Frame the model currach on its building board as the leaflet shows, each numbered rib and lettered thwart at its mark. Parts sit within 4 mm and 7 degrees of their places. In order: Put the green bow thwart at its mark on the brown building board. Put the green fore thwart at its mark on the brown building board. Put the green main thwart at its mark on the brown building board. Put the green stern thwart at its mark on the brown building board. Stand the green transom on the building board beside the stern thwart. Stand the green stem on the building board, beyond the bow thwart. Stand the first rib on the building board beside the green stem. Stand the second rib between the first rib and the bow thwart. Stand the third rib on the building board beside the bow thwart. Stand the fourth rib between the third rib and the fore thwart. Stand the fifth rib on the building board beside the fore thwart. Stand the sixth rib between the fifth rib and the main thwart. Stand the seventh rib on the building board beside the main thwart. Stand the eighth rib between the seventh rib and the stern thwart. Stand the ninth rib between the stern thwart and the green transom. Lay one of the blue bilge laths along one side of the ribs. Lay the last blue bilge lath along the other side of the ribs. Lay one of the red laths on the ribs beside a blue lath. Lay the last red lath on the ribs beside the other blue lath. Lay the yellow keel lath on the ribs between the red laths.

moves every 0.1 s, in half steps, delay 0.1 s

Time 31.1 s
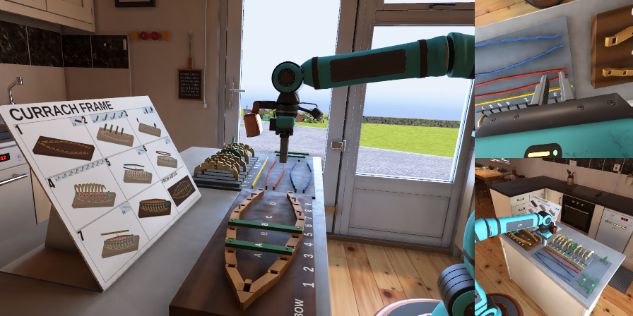C513 R536556477500600499479499402021

R532506633
R532508633
R532508633
R531508631
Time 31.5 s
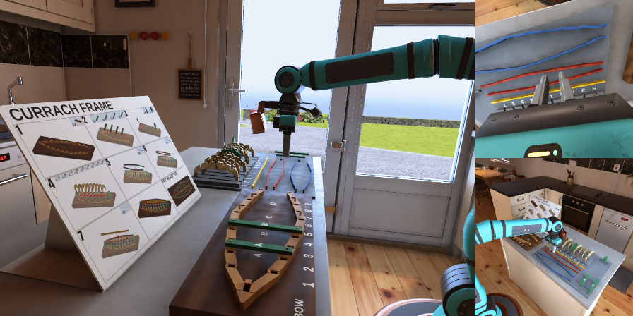C513 R541557500500600499479499402021

R531508631
R531508631
R531510631
R531508631
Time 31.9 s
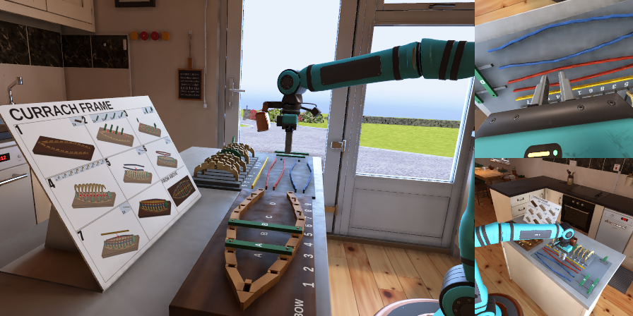C513 R547558523500600499479499402021

R531510631
R531510631
R531512631
R531514631
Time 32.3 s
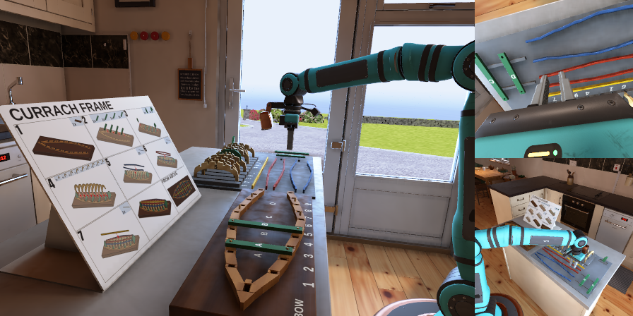C513 R552560546500600499479499402021

R531516628
R530518622
R527520614
R523522596
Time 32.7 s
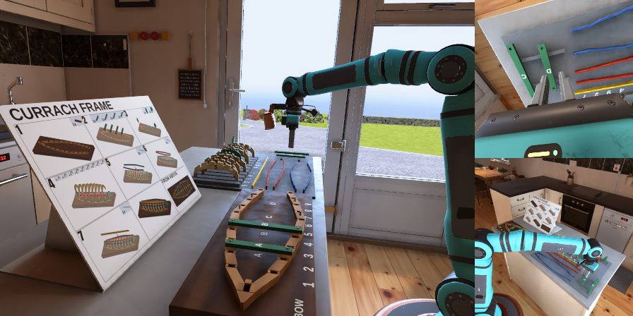C513 R558563569500600499479499402021

R520522575
R513518544
R506512522
R501506506
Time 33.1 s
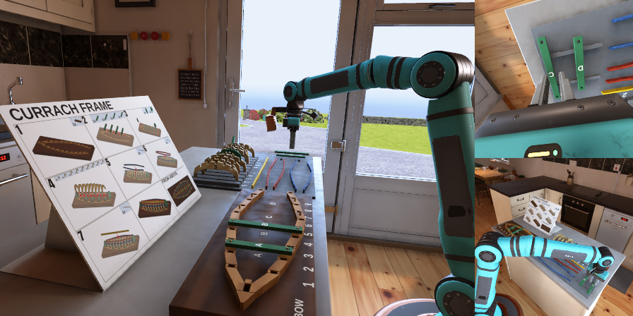C513 R561567583500600499479499402021

hold
hold
hold
hold
hold
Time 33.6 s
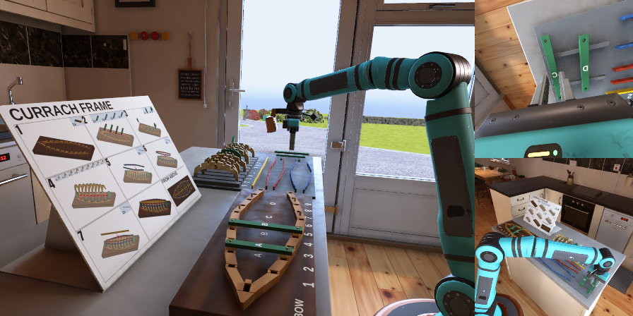C513 R561569584500600500479500402021

hold
R501496495
hold
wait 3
R501514497
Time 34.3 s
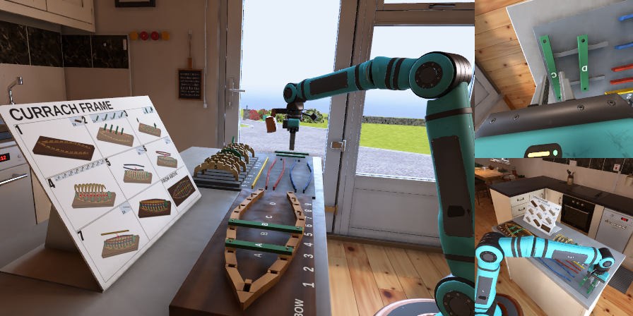C513 R561569584500600500479500402021

R501528497
R501532497
R502522496
hold
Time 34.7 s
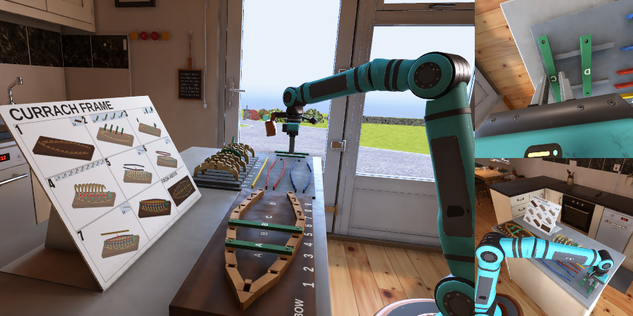C513 R561573584500600500479500402021

hold
hold
R502496499500500500479
hold
hold
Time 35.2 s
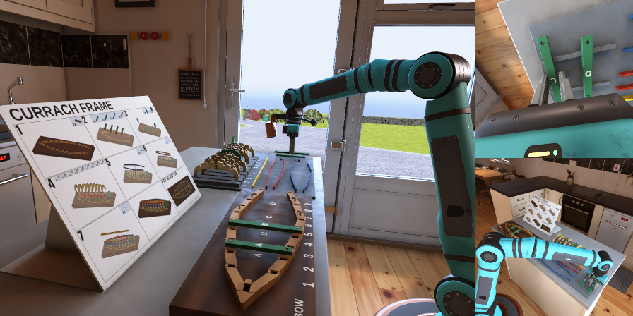C513 R561574584500600500479500402017

hold
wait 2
R498474489
R495450477
R488432446
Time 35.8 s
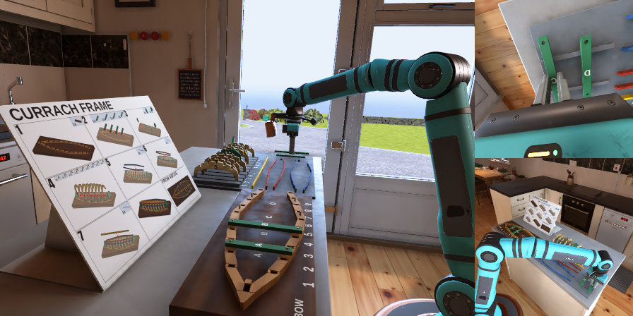C513 R561572583500600500479500402014

R484432416
R477444390
R475458377
R473470371
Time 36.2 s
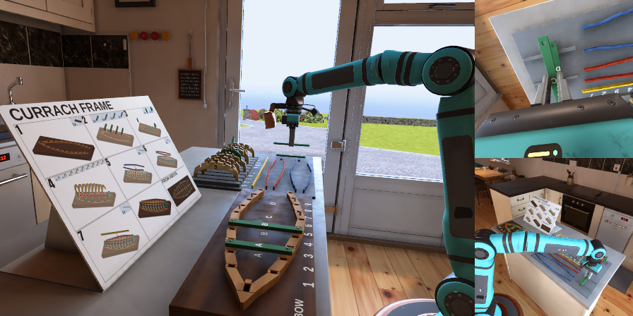C513 R557562569500600501479501402014

R472480369
R472486369
R472490369
R471494368
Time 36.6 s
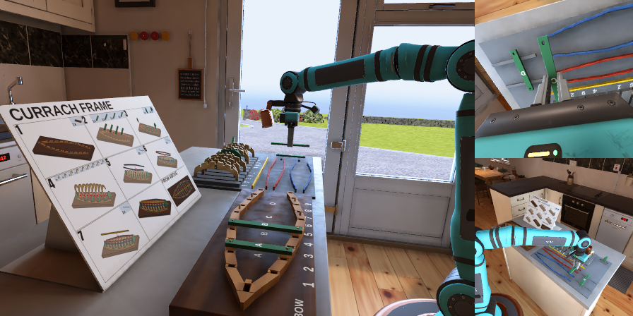C513 R552559546500600501479501402014

R473496367
R471496368
R471496368
R471496368
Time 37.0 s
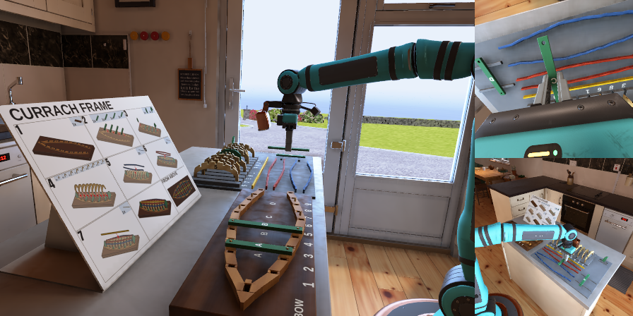C513 R547558523500600501479501402014

R471496368
R473496367
R471496368
R471496368
